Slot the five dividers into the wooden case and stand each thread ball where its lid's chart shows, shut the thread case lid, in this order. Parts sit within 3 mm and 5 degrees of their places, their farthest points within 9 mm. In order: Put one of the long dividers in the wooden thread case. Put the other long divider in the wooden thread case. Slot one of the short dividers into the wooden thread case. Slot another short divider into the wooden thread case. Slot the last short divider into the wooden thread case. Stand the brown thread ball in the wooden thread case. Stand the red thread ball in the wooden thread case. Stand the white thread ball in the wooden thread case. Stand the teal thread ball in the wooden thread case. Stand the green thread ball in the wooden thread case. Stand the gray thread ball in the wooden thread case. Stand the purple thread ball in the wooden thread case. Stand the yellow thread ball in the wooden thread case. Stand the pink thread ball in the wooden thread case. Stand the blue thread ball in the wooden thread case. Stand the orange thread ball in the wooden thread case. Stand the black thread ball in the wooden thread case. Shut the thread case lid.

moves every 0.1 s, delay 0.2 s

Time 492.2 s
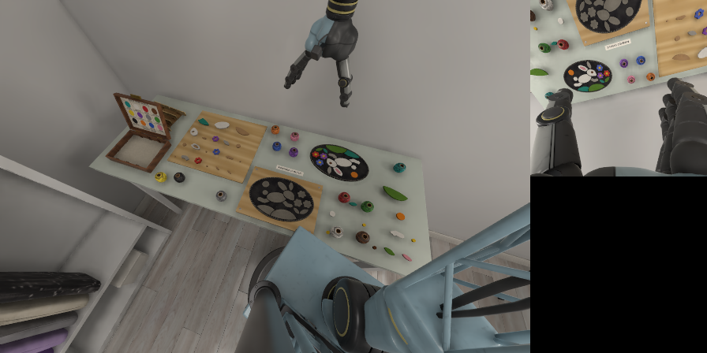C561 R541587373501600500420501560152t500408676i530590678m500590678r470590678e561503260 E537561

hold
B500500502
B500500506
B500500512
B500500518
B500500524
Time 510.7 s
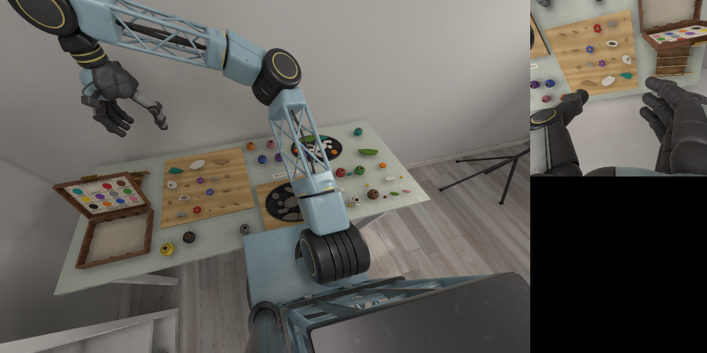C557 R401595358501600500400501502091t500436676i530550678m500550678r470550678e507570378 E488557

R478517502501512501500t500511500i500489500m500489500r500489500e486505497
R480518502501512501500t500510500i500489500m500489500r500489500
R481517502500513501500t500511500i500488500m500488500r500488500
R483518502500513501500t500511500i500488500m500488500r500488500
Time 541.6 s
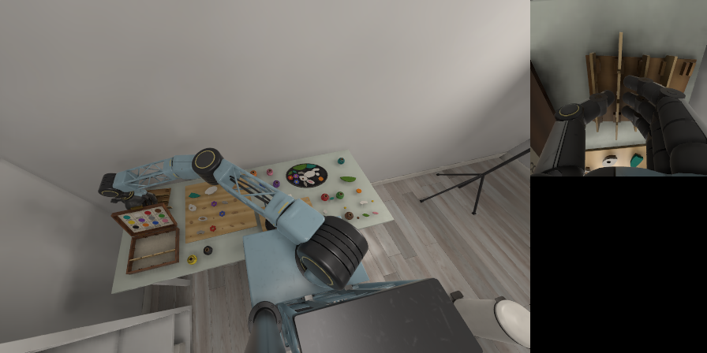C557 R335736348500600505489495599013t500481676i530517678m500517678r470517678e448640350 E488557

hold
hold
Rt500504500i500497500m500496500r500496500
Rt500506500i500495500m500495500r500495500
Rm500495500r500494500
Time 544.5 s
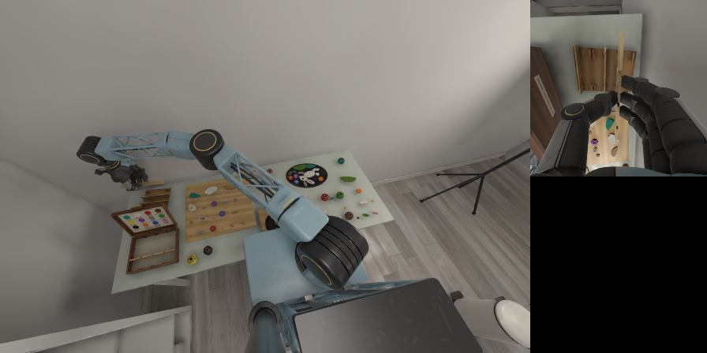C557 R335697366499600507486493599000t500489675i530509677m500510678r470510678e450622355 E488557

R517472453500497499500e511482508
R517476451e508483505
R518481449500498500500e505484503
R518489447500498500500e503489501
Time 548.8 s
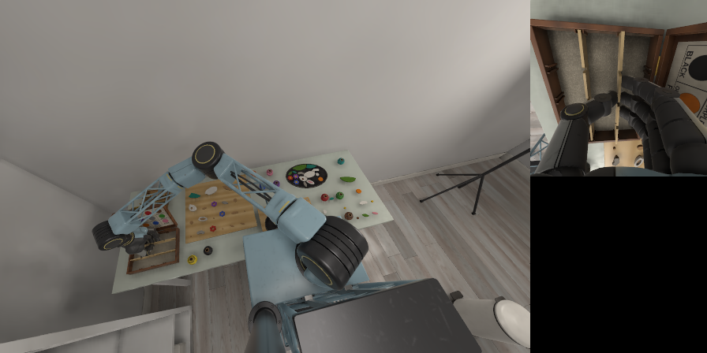C557 R354736299497599511477489597000t500489675i530510677m500510678r470510678e449635353 E488557

R500507501
R500508501
R500508500
R500507500
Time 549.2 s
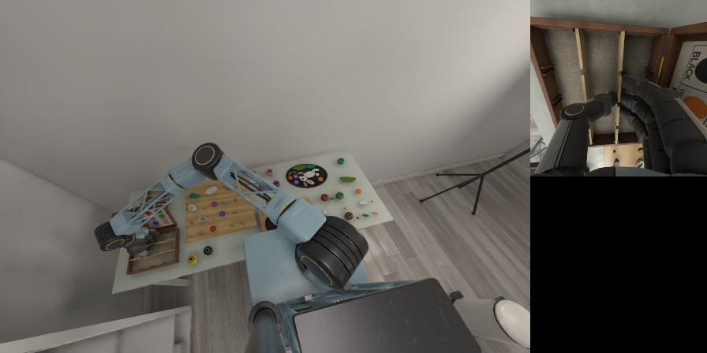C557 R354738300497599511477489597000t500489675i530510677m500510678r470510678e449636353 E488557

hold
hold
R500500500t500528484m500483492
hold
hold
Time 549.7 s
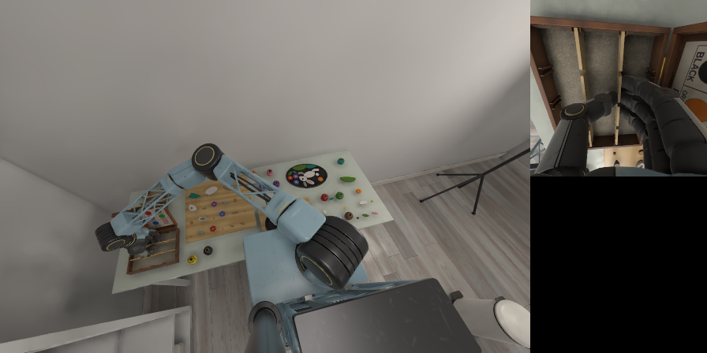C557 R354739299497599511477489597000t500489675i530510677m500510678r470510678e448636352 E488557

hold
R500500500
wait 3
Rt500520490i500489496m500488495r500488495
R500502500t500506498i500497499m500496499r500496499
R500504500t500499500i500501500m500501500r500501500
hold
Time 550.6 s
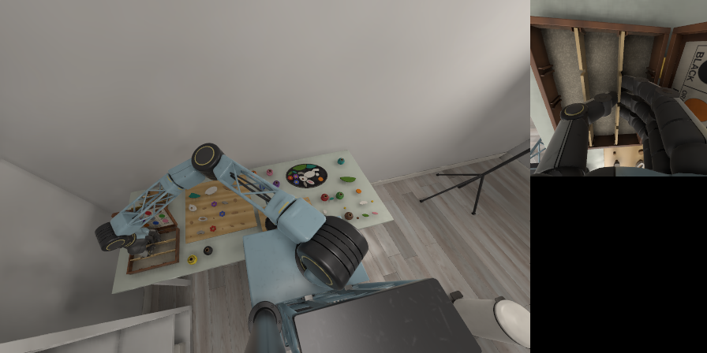C557 R354739299497599511477489597000t500489675i530510678m500510678r470510678e448636352 E488557

Ri500501500m500501500r500501500
Rt500500499
Rt500497499i500503499m500503499r500503499
Rt500494500i500506499m500506499r500506499
Rt500492501i500505500m500505500
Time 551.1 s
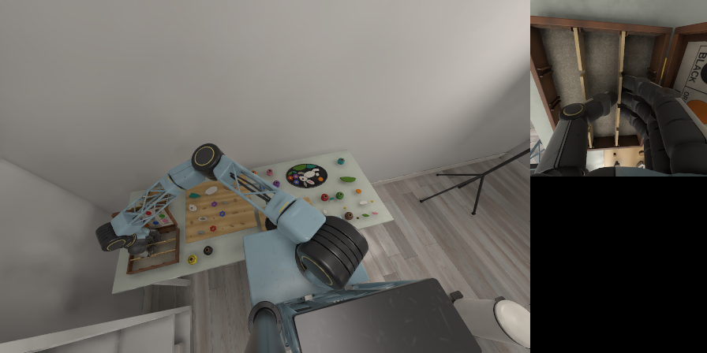C557 R354740299497599511477489597002t500487676i530512678m500512678r470512678e448636352 E488557

Rt500492501r500503500
Rt500492502
hold
R501500500
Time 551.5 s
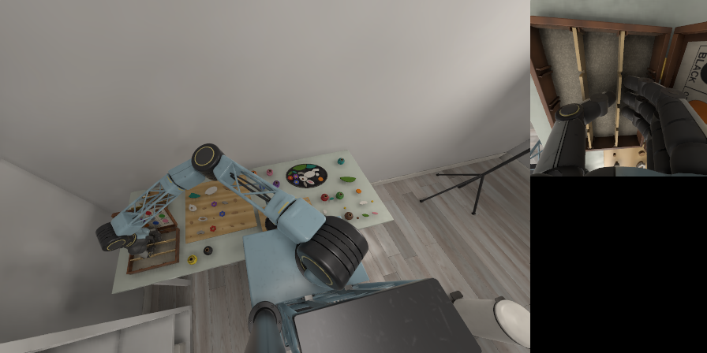C557 R354740300497599511477489597011t500483675i530517678m500517678r470517678e448636352 E488557

hold
R501498500
R500492500
R500483500
R500470502t500502500e503485505
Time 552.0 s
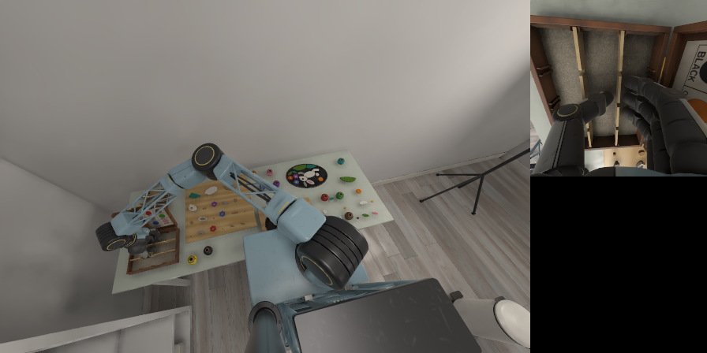C557 R354739300497599511477489597016t500478676i530517678m500517678r470517678e449636352 E488557

R499461504t500503499e504480506
R497452508t500504499e504475506
R495446511e504471505
R494444515500501500500e506471506
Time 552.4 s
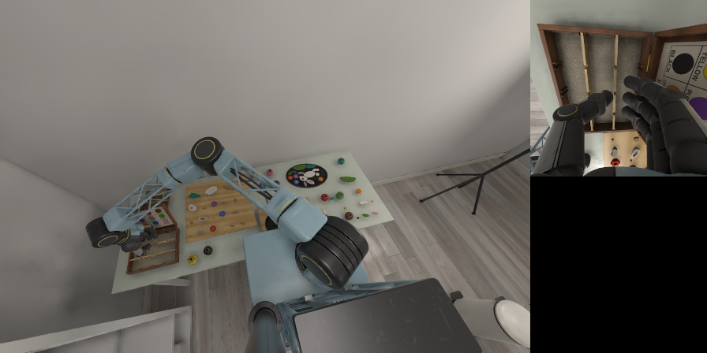C557 R354726301497599511477489597015t500479676i530517678m500517678r470517678e449629354 E488557

R493445518499502499500t500501500e505472504
R490447520499503499500e504475502
R487449523e504476501
R485454528499503500500e501480499
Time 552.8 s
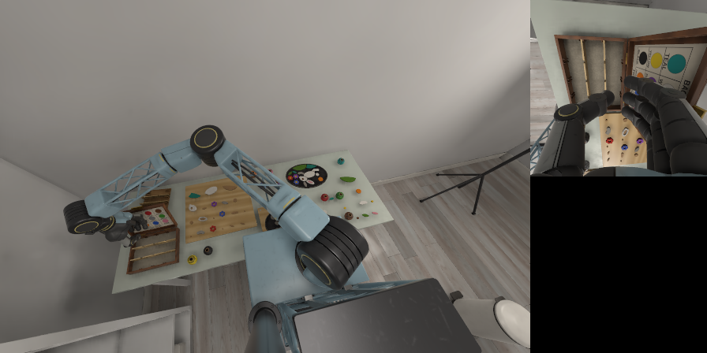C557 R351704307498599510479490597013t500481676i530517678m500517678r470517678e452618356 E488557

R482460534498503500500e500484498
R478472539498503499500e497492495
R476484543499503499500e494500493
R476500546499503500500e492507493
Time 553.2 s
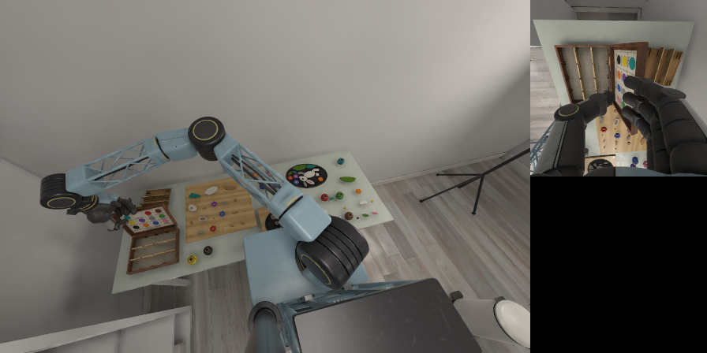C557 R343684322499600507483492598013t500481676i530517678m500517678r470517678e452609356 E488557

R478514548e492512493
R484527548500502501500e495519497
R490536544500503501500e498524500
R497543539e499526503
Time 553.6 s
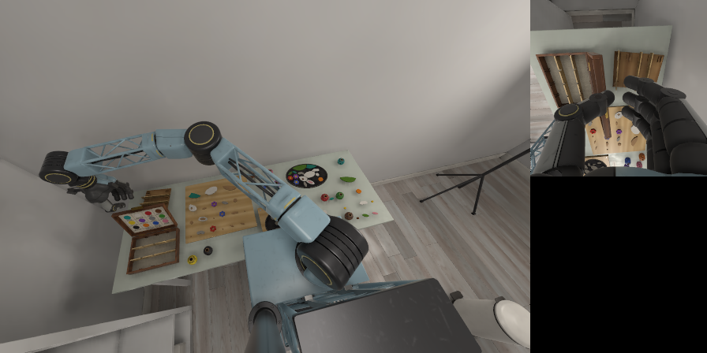C557 R335686338500600506486494599013t500481676i530517678m500517678r470517678e450611353 E488557

R501547533500501500500e502527503
R504551527e504529504
R505553521e505528504
R505549513501500501500e503526503
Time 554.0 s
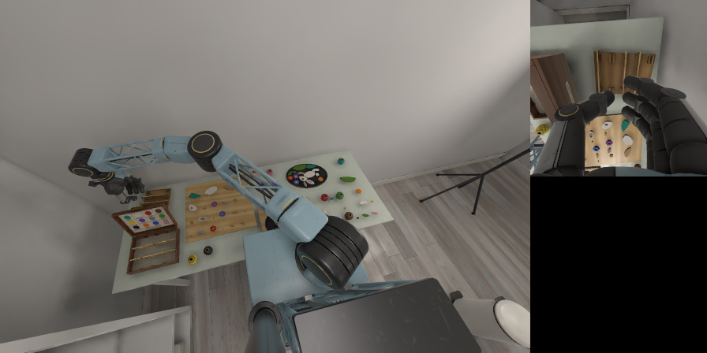C557 R334704354500600504489496599013t500481676i530517678m500517678r470517678e449622353 E488557

R504540507e502521501
R502528503e500514499
R501520501e501511499
R500509500
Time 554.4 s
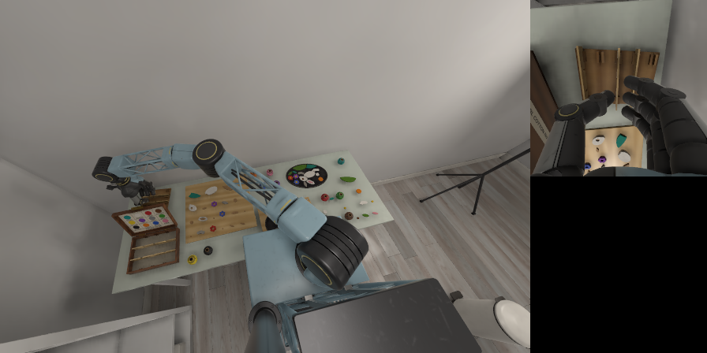C557 R336723359500600505489495599013t500481676i530517678m500517678r470517678e450633354 E488557

hold
hold
hold
R500506500
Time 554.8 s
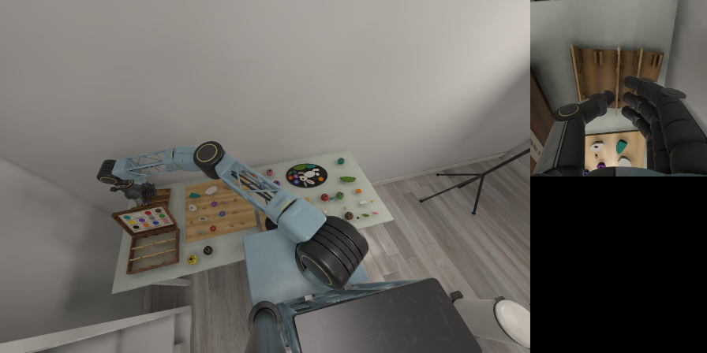C557 R335726359499600505489495599013t500481676i530517678m500517678r470517678e450635354 E488557

R500513500
R500521500
R500525500
R500522500500501500500
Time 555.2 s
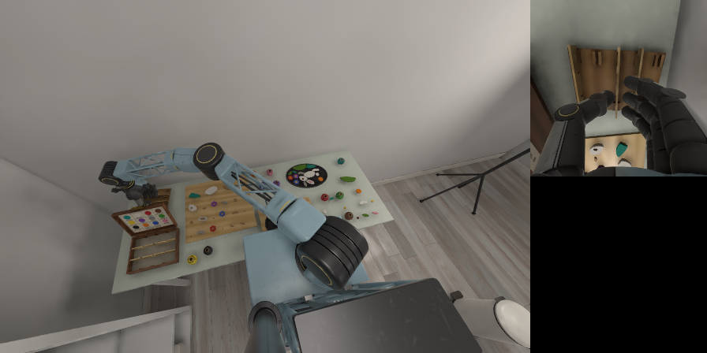C557 R335729359500600505489495599013t500481676i530517678m500517678r470517678e449636353 E488557

R500515500
R501508500
hold
hold
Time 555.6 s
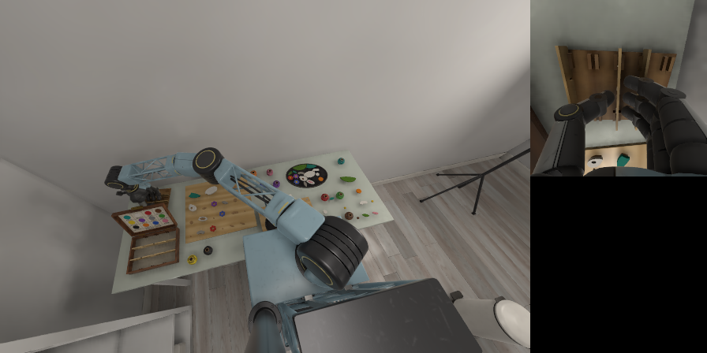C557 R335738359500600505489495599013t500481676i530517678m500517678r470517678e448641351 E488557

hold
Rt500501500i500499500m500498500
Rt500504500i500496500m500495500r500496500
hold
Rt500504500i500496500m500495500
Rt500504500i500496500m500495500r500496500
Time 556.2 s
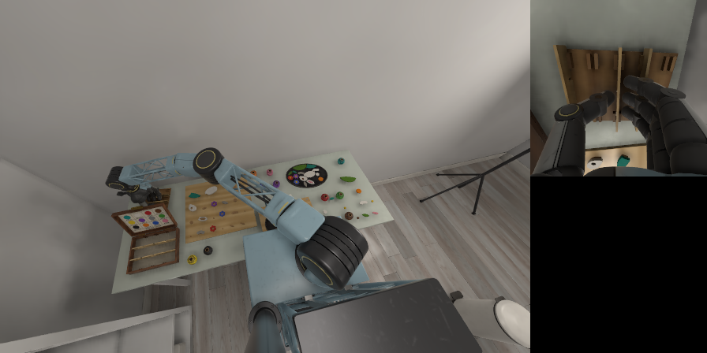C557 R336738359500600505489495599010t500482676i530516678m500515678r470516678e448641351 E488557

Rt500504500i500496500m500495500r500496500
Rt500502500i500496500m500499499r500496500
Rt500499500i500496500m500500499r500496500
Rt500506497i500498499m500496498r500498499
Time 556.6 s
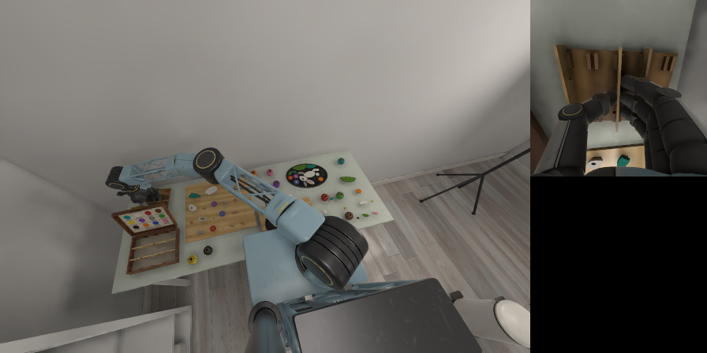C557 R336738359500600505489495599001t500486676i530511678m500510679r470512678e448641351 E488557

Rt500518492i500493497m500489497r500493497
Rt500528485i500488494m500484494r500488494
Rt500529484i500486493m500483493r500486493
R500498500i500485493r500485493
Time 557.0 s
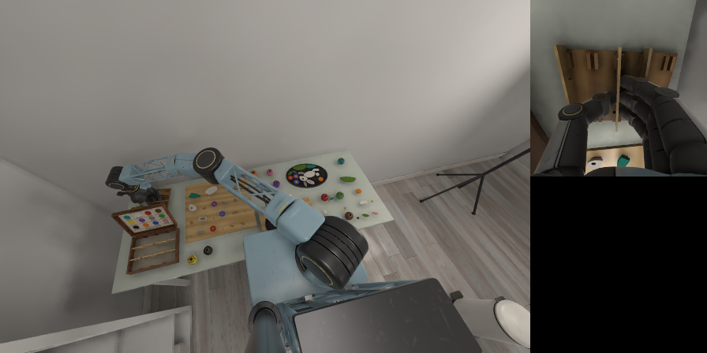C557 R336738359500600505489495599000t500487675i530509678m500509678r470510678e448641351 E488557

R500492500t500528484m500483492e503499502
R500484500e504495504
R501472499500499500500e505486507
R500461498500497500500e503478507
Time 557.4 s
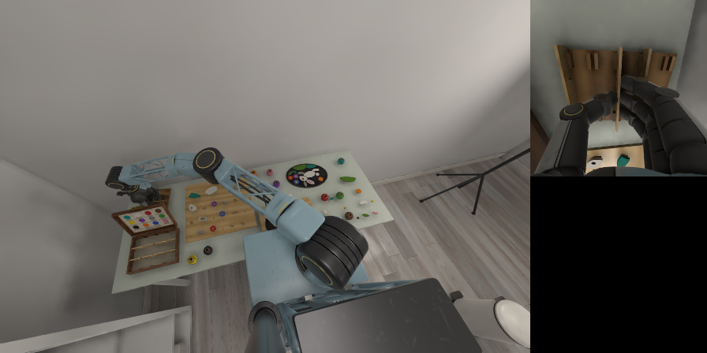C557 R336737359500600505489495599000t500488675i530509677m500509678r470510677e448641351 E488557

R500450497500493500500e504472508
R501446495500488500500e506471509
R502443492501484500500e506468509
R503445488501482500500e505469507
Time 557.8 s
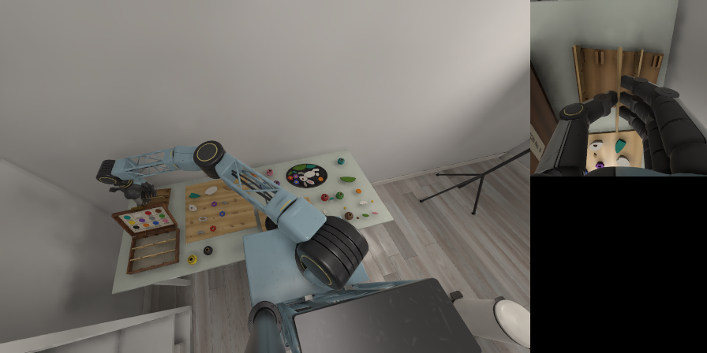C557 R335723358499600505485495599000t500488675i530509677m500509678r470510677e450633354 E488557

R503448482500481500500e504472505
R504454478500481500500e504476504
R505460473500481500500
R506465468500480500500
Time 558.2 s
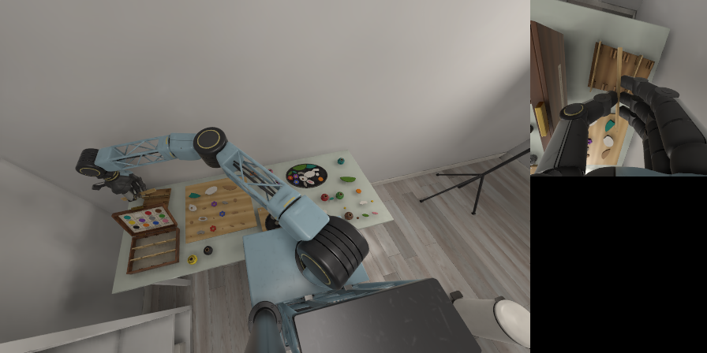C557 R336700353497600506461493592000t500488675i530509677m500509678r470510677e453621358 E488557

R507472463500480500500e503484501
R507477462500481500500e500487499
R507483460500481500500e501491499
R507486459500481500500e498492497
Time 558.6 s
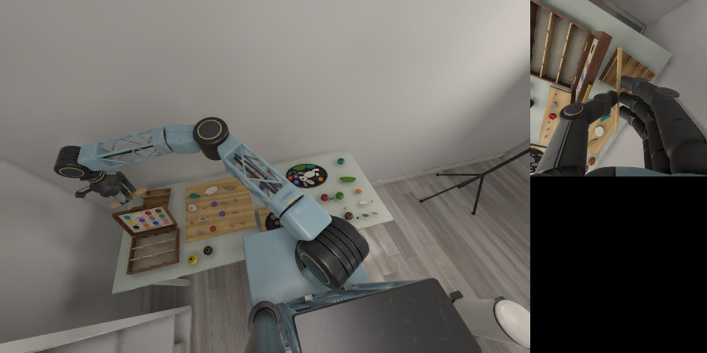C557 R338685341495600506437492577000t500488675i530509677m500509678r470510677e455611359 E488557

R508491457500480500500e496496496
R508496457500480500500m500482491e496498496
R508503457500481500500e496502496
R507509458500481500500e495504495
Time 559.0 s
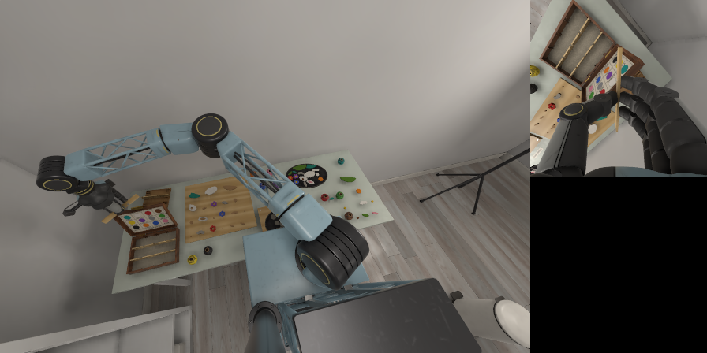C557 R341679324493600505418491557000t500488675i530509677m500509678r470510677e455608359 E488557

R506517460500481500500e493510494
R505525464500481500500e492515494
R505533469499481501500e493519496
R503539474499480501500e493523496
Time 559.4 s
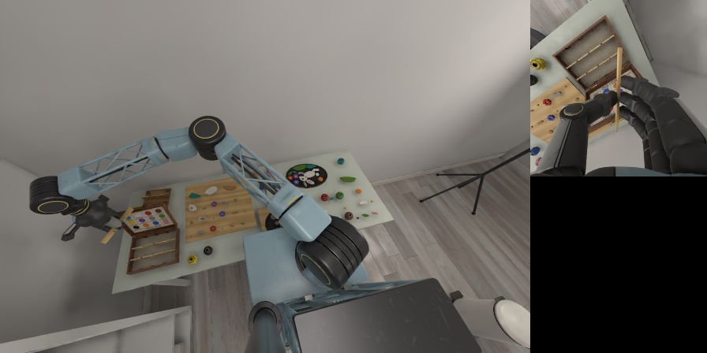C557 R344684305491600503405491529000t500488675i530509677m500509678r470510677e452611356 E488557

R502546479500480501500e495529497
R501550483500481501500e496530497
R500554488499482501500
R500553492499484501500e498530497
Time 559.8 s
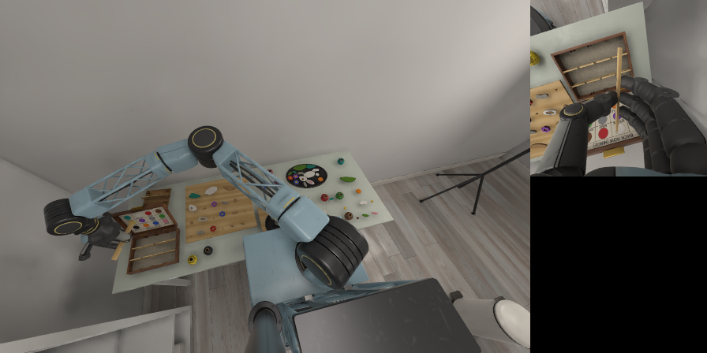C557 R345699295490600501401490505000t500488675i530509677m500509678r470510677e450619354 E488557

R500549495500487501500e499529497
R500542496500491501500e498525496
R500531498500495500500e498518496
R500519500e501512499
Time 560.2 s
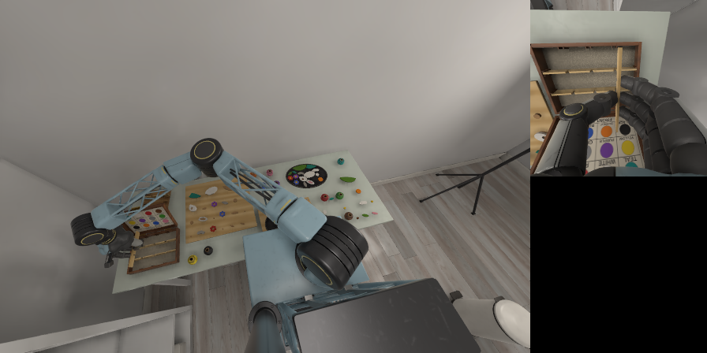C557 R345721291490599498402489482000t500488675i530509677m500509678r470510677e448632353 E488557

R500508501e501505500
Rt500527485
hold
hold
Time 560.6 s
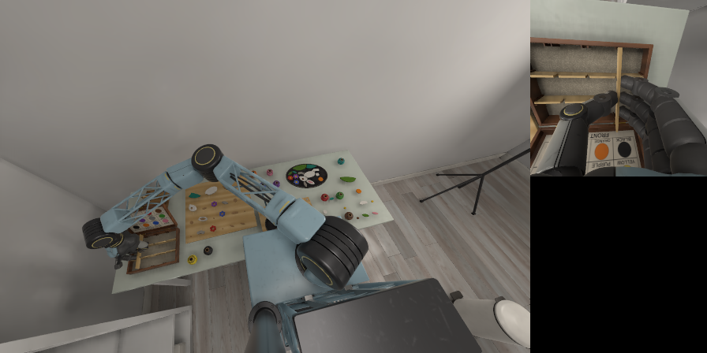C557 R345730290490599497403490477000t500488675i530509677m500509678r470510677e448637351 E488557

hold
R501500500500501501500
R501501500
R501503500
R500504500
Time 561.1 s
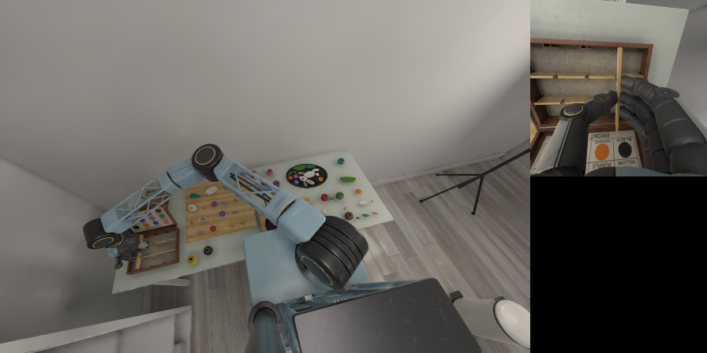C557 R345730290489599498403489478000t500488675i530509677m500509678r470509677e448637352 E488557

R500505500
R500504500
R501504500
R501504500
